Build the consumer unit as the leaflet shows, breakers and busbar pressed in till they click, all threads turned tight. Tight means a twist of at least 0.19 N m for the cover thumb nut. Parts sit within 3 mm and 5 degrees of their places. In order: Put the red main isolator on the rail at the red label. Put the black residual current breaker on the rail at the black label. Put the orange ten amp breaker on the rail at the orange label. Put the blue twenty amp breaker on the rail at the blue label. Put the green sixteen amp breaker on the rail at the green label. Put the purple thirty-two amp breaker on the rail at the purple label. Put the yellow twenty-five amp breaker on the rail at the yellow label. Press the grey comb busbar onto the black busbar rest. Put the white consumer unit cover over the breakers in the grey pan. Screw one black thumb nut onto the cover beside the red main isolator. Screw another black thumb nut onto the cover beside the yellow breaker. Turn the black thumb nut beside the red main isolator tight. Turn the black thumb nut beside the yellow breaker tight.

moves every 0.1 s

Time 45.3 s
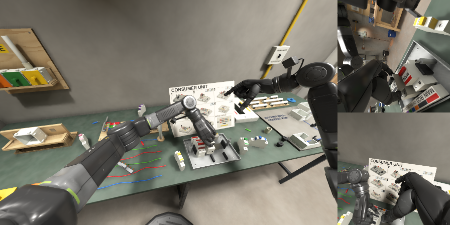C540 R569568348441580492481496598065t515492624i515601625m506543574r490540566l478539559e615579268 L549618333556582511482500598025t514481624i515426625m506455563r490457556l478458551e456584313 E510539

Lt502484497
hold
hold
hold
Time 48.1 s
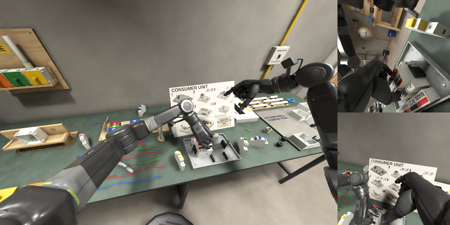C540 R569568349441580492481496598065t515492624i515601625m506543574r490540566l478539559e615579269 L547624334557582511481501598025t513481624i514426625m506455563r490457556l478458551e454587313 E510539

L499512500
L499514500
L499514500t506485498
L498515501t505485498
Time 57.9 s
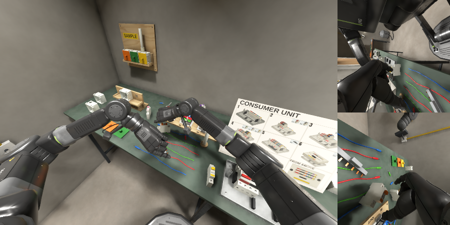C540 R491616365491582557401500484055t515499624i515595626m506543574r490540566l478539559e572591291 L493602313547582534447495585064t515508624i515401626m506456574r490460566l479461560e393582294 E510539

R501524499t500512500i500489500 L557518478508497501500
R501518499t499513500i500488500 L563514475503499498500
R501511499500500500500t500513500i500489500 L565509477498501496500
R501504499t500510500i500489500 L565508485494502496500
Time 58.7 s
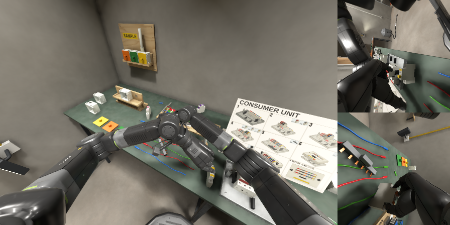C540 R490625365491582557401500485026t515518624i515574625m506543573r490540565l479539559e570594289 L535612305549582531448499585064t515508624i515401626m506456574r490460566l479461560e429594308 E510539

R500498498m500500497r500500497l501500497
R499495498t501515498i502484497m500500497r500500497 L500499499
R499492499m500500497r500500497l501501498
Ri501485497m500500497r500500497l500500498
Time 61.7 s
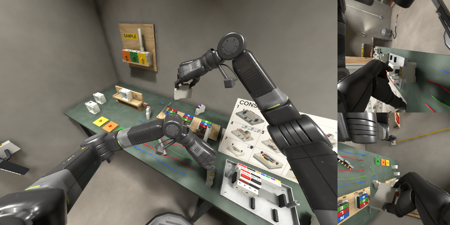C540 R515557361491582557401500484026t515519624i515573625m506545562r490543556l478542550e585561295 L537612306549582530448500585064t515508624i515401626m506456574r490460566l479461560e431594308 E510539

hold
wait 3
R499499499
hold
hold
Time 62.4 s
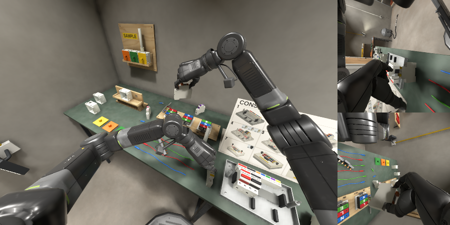C540 R515557361491582557401500484026t515519624i515573625m506545562r490543556l478542550e585561295 L537612305549582530448500585064t515508624i515401626m506456574r490460566l479461560e431594308 E510539

hold
hold
B499496500
B496489500
R501498498 B493480501
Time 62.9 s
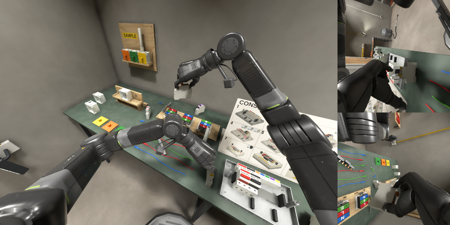C541 R515557361491582557401500485026t515519624i515573625m506545562r490543556l478542550e586561294 L537612305549582530448500585064t515508624i515401626m506456574r490460566l479461560e432594307 E510539

B490472501
B487465501
B484458500
B483452501
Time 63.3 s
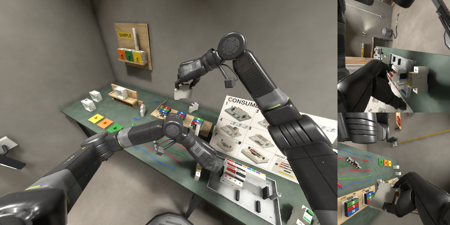C541 R516557361491582557401500485026t515519624i515573625m506545562r490543556l478542550e586561294 L538612305549582530448500585064t515508624i515401626m506456574r490460566l479461560e432594308 E510539

B481446501
B479441501
B477437501
B477434501
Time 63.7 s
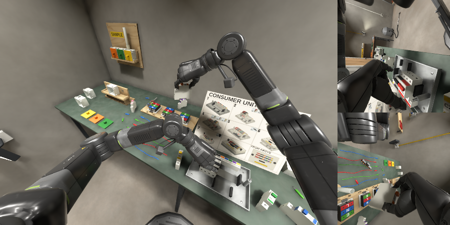C541 R515557361491582557401500485026t515519624i515573625m506545562r490543556l478542550e586561295 L537612305549582530448500585064t515508624i515401626m506456574r490460566l479461560e431594308 E510539

L501499498500500500500 B476432502
Rt500516497 B475431502
B475432501
B476432501
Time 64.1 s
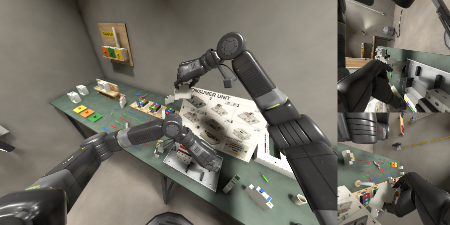C541 R515557361491582557401500485026t515519624i515574625m506545562r490543556l478542550e585561295 L537612305549582530448500585064t515508624i515401626m506456574r490460566l479461560e430594308 E510539

B477435501
B478437502
B479441501
B480446501
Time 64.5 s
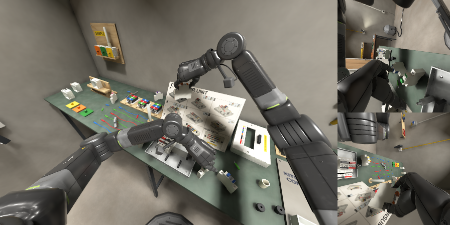C540 R515557362491582557401500484026t515519624i515574625m506545562r490543556l478542550e584561295 L537612306549582530448500585064t515508624i515401626m506456574r490460566l479461560e430594308 E510539

B482452501
B485458501
B488465501
B490472500
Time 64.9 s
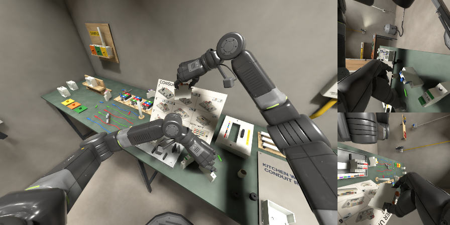C540 R515557362491582557401500484026t515519624i515574625m506545562r490543556l478542550e584561296 L536612306549582530448500585064t515508624i515401626m506456574r490460566l479461560e429594309 E510539

B493480500
B496488500
hold
hold
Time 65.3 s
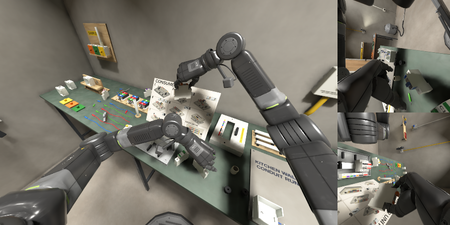C540 R515557362491582557401500484026t515519624i515574625m506545562r490543556l478542550e584561296 L536612306548582530447500585064t515508624i515401626m506456574r490460566l479461560e429594308 E510539

hold
hold
hold
R488503503500498500500 L500510497t500499500
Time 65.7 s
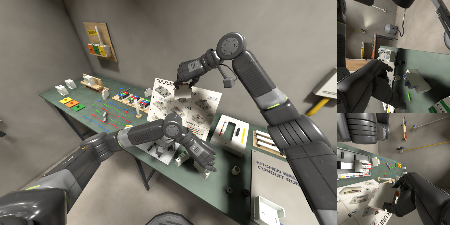C541 R515557361491582557401500484026t515519624i515574625m506545562r490543556l478542550e585561295 L537612305549582530448500585064t515508624i515401626m506456574r490460566l479461560e431594308 E510539

R474511510500495500500 L498522497500501500500t500493500i500503500
R463525519500489500500 L496528498t500488500i500509500
R464535524500484500500 L496524499t500489500i500507499
R472540518500479500500 L498518499t500489500i500504499
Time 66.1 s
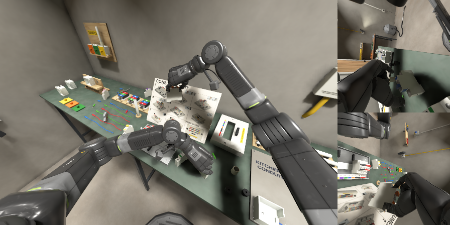C540 R505564367486582555403500475026t515519624i515574625m506545562r490543556l478542550e574562299 L536620305549582530448500586051t515498625i515409627m506456574r490460566l479461560e429598305 E510539

R482539507501476500500 L499511499t500489500i500506499
R491536495501475500500 L500504499t500489500i500510500
R494533488501475501500 Lt500490500i500510500
R495532482500475500500 Lt500491500i500511500
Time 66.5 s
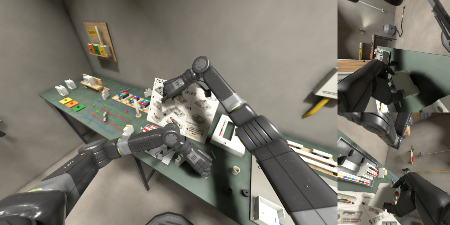C541 R497581368467582547418500442026t515519624i515574625m506545562r490543556l478542550e565567299 L536625305549582530448500586031t515484625i515419626m506456574r490460566l479461560e428600304 E510539

R495533478500475500500 Lt500501500i500504500
R493537471500475500500 Lt500500499i500502499m500500499r500500499l500500499
R490542466500477500500 Lt501494498i501507498m500500497r500500497l500500497
R485546461500483500500e502533491 L501496499t501483497i502517497l501500497
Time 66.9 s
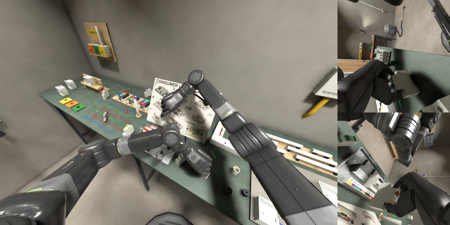C541 R494596358453582534441500419026t514519624i515574625m506545562r490543556l478542550e562574298 L536625305549582530448500586026t515482624i515425625m506456573r490460565l478461558e428600304 E510539

R480547461500489500500 L501493499m500500497r500500497
R480541469 L501493499m500500497r500500497l501499498
R482532480 Lm500500497l501499498
R487526491 L500498499m500500497r500500497l500500498
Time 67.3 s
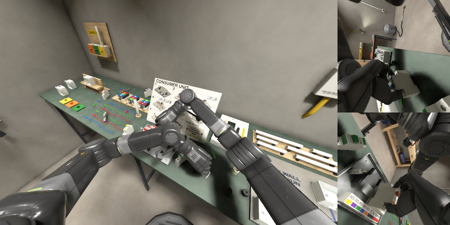C540 R486613346450582529449500414026t514519624i515574625m506545562r490543556l478542550e563587294 L536623305549582530448500586025t515480624i516426625m507456569r490460561l479460555e428599304 E510539

R492521497 Lm500500497l500500498
R497513500 Lm500500497r500499497l500500498
hold
Lm500500497r500499498l500499498
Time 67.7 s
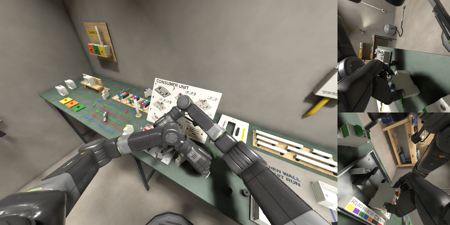C541 R484619345450582529449500414026t514519624i515574625m506545562r490543556l478542550e561589293 L536623305549582530448500586025t515480624i516426625m507456565r490459558l479460553e429599304 E510539

hold
L500498498
Lm500499499r499499499l500499499
hold
hold
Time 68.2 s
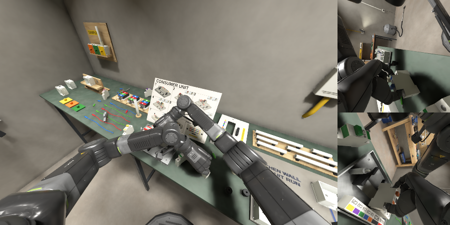C541 R484619345450582529449500414026t514519624i515574625m506545562r490543556l478542550e561589293 L536623305549582530448500586025t515480624i516426625m507455563r490458556l478458551e428599304 E510539

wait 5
L500496499
L499484498
L496468496
L488451491
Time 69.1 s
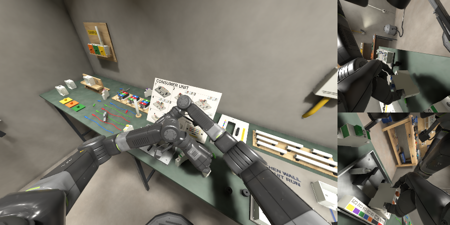C541 R484619345450582529449500414026t514519624i515574625m506545562r490543556l478542550e561589293 L535617304549582530448500586025t515480624i516426625m507455562r490458556l478458551e428597306 E510539

L483444488
L486459490
L494482495
hold
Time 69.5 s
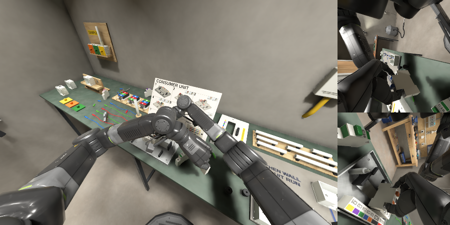C540 R484619345450582529449500414026t514519624i515574625m506545562r490543556l478542550e561589293 L530602301549582530448500586025t515480624i516426625m507455562r490458556l478458551e426590309 E510539

R501499499
hold
L495486497
R500499499e501496502 L484463494500498500500
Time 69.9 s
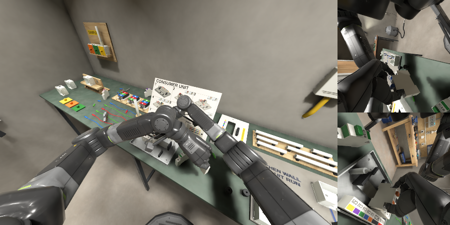C541 R484619345450582529449500414026t514519624i515574625m506545562r490543556l478542550e561589293 L530601301549582529448500586025t515480624i516426625m507455562r490458556l478458551e426589309 E510539

Re501494503 L473444493500495500500
L467438496500490500500
L465439502500485500500
L465441509500481500500
